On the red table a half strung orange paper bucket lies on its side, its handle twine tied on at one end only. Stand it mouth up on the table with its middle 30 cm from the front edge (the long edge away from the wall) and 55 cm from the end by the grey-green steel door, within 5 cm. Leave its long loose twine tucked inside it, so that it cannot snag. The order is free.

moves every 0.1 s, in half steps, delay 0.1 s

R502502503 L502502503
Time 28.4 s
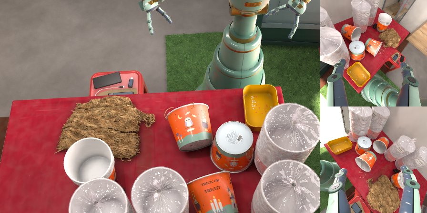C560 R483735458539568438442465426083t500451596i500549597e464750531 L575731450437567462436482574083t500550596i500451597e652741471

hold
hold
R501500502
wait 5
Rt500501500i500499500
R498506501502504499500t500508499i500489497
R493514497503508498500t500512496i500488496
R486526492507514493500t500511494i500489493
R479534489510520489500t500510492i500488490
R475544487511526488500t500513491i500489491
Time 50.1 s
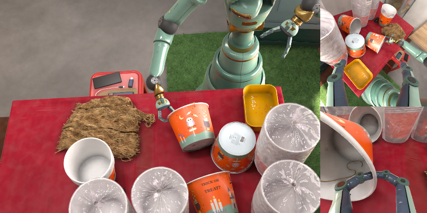C560 R484838424533535412407499464000t500496584i500503585e486802518 L575756450437567462436482574083t500550596i500451597e653765469

hold
Re509506499
Re522514498
Re530518495
R498502501500502500500e526516496
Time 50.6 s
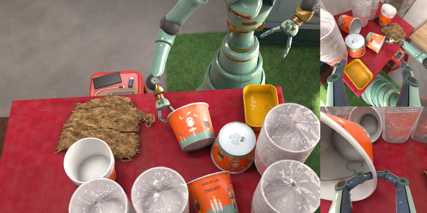C560 R484838424533535412407499464000t500496584i500503585e489804518 L575756450437567462436482574083t500550596i500451597e653765469

R494498501501504497500e511506498
R487490499500508493500
R480482494500512488500
R473476491502518485500
R464470487503524482500
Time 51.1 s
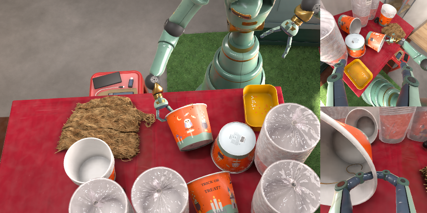C560 R481836423530533411405504470000t500496584i500503585e492805518 L575756450437567462436482574083t500550596i500451597e653765469

R460470485501528483500
R459474483502530485500
R459476481505532485500
R461478479509532487500
R464480480512528493500
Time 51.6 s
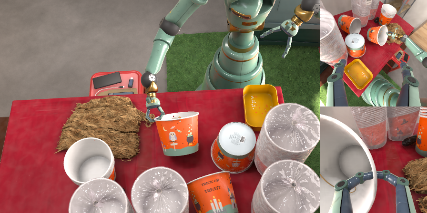C560 R469827417508534406402521499000t500496584i500503585e485801516 L575756450437567462436482574083t500550596i500451597e653765469

R467480481517526494500
R467484481523524495500
R467488481527520495500
R471492483530518495500
R476494484532516494500
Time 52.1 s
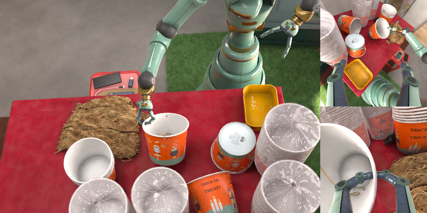C560 R460823412492550414405523522000t500496584i500503585e484800509 L575756450437567462436482574083t500550596i500451597e653765469

R479496485533516493500
R483500487533516496500
R488502489531514497500
R490504492526510496500
R494504494518508496500
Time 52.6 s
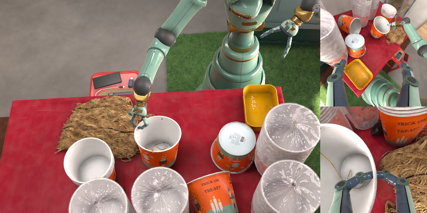C560 R454823408483574435411517543000t500496584i500503585e483796496 L575756450437567462436482574083t500550596i500451597e653765469

R498504497513506499500
R500502500507504500500
hold
R501500502
hold
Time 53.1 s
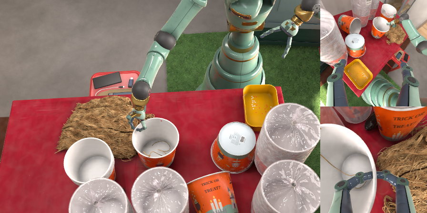C560 R453824407481581444414514549000t500496584i500503585e483793491 L575756450437567462436482574083t500550596i500451597e653765469

hold
hold
hold
hold
hold
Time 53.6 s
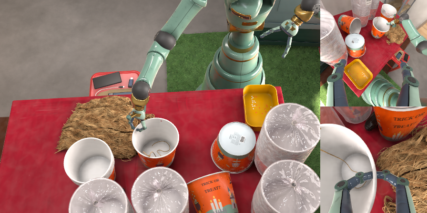C560 R453824407482581444414514549000t500496584i500503585e483793491 L575756450437567462436482574083t500550596i500451597e653765469

hold
hold
hold
hold
hold
